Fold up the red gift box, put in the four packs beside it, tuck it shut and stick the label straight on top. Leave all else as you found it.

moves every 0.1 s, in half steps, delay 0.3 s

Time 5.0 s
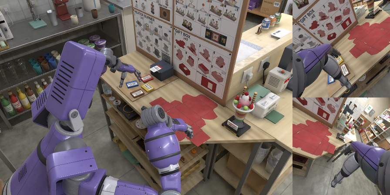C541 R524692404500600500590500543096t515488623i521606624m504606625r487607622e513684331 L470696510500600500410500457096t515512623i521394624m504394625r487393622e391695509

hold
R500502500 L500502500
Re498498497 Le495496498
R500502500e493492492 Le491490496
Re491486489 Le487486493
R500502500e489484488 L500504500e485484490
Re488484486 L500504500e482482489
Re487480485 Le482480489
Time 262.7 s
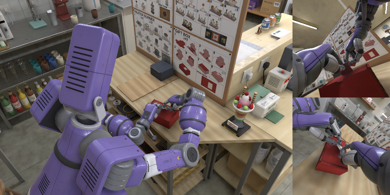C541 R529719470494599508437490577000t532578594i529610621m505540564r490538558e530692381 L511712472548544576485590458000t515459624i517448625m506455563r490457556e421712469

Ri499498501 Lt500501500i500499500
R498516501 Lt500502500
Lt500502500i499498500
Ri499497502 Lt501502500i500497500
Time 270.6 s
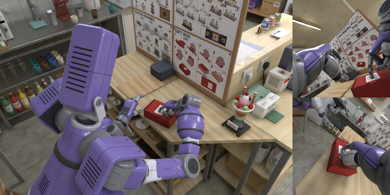C541 R523720462493599509437489577000t532578594i528612621m505540564r490538558e530698373 L486699468548544576485590458042t515492625i515415626m507457574r490460566e399715466

R499478498
R494486490
R488498484i499500500
R490512487
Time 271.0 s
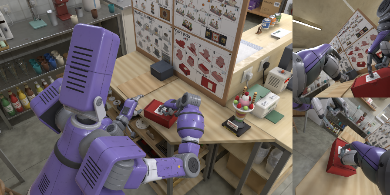C541 R522718462494600507437491577000t532578594i529609621m505540564r490538558e531697374 L486699468548544576485589458042t515492625i515415626m507457574r490460566e399715466

R495520496
R500524500i500501500
R500524500
hold
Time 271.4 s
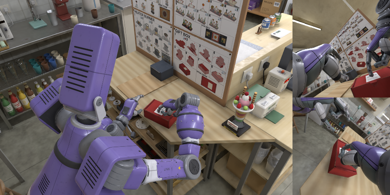C541 R521718459495600507437491577000t532578594i529609622m505540564r490538558e531698372 L486699468548544576485590458042t515492625i515415626m507457574r490460566e399715466

R500512500i500499500
R499492503e508488502
R502470499i500498501
R517456486
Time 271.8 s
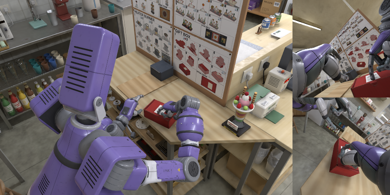C541 R521720459493599509437489577000t532578594i529612621m505540564r490538558e530699371 L486699468548544576485590458042t515492625i515415626m507457574r490460566e399715465

R537454468
R558458452
R571464442
R578468438
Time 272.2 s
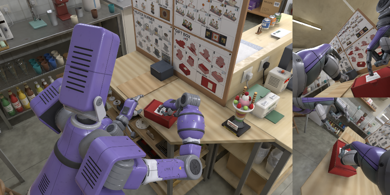C541 R523714457494600507437491577000t532578594i529610622m505540564r490538558e534695370 L486699468548544576485590458042t515492625i515415626m507457574r490460566e399715466

R577468436
R569472443
R558476452
R543484467
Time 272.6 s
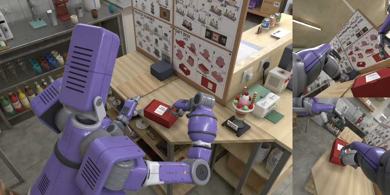C541 R538707445494600507437491577000t532578594i529610622m505540564r490538558e539691361 L486699468548544576485590458042t515492625i515415626m507457574r490460566e399715466

R527490478
R511496491
hold
R502500499
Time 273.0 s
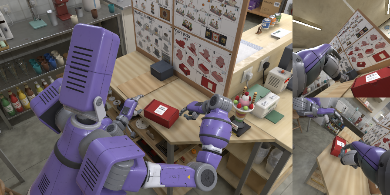C541 R549702436494600507437491577000t532578594i529610622m505540564r490538558e542687356 L486699468548544576485590458042t515492625i515415626m507457574r490460566e399715466

hold
hold
hold
hold
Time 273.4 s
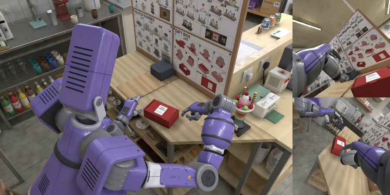C541 R550702435494600507437491577000t532578594i529610622m505540564r490538558e542687356 L486699468548544576485590458042t515492625i515415626m507457574r490460566e399715466

hold
hold
L499500498
hold
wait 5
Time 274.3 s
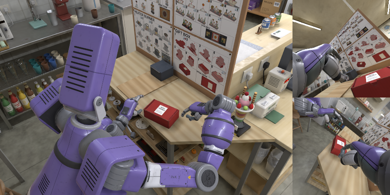C541 R550702435494600507437491577000t532578594i529610622m505540564r490538558e542687356 L486699468548544576485590458042t515492625i515415626m507457574r490460566e399715465

hold
hold
hold
hold
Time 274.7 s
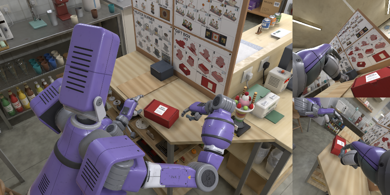C541 R550702435494600507437491577000t532578594i529610622m505540564r490538558e542687356 L486699468548544576485590458042t515492625i515415626m507457574r490460566e399715465

hold
hold
hold
hold
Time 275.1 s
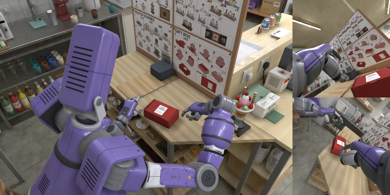C541 R550702435494600507437491577000t532578594i529610622m505540564r490538558e542687356 L486699468548544576485590458042t515492625i515415626m507457574r490460566e399715465

done
